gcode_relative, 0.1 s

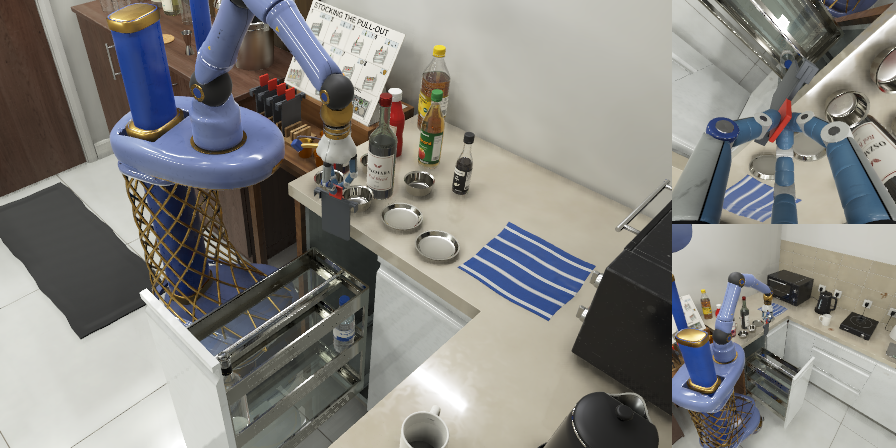R 495 -132 636, 0 1 -100, 11 99 1, 2, tips 0 -12 146, 5 5 146, -6 5 145. Base. Camera 980 -1163 1480, -33 69 -65, 90 43 1

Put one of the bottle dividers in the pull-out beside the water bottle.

G91 G1 X0.2 Y-0.4 Z-24.5 A-0.1 B0.1 C-1.7 S0.0
